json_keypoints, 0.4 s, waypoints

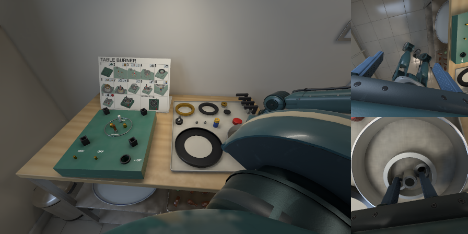R 151 -549 886, 1 0 -100, -89 -46 -1, 42. L 309 251 1210, 0 0 -100, 34 -94 0, 110. Base. Head -41 40. Camera 94 -56 1334, 58 -50 -64, -65 -76 0
{"right": {"points": [150.3, -549.4, 1006.1, 178.8, -534.7, 886.4, 124.0, -563.2, 885.8]}, "left": {"points": [308.9, 250.6, 1330.3, 331.5, 189.9, 1210.2, 287.3, 312.1, 1210.4]}, "base": [0.0, 0.0, 0.000], "head": [-0.713, 0.697]}

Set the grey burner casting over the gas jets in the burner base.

{"right": {"points": [150.2, -549.4, 1006.1, 160.3, -544.3, 886.2, 142.6, -553.6, 886.0]}, "left": {"points": [308.9, 250.7, 1330.2, 331.5, 189.9, 1210.1, 287.2, 312.1, 1210.3]}, "base": [-0.1, 0.0, 0.000]}
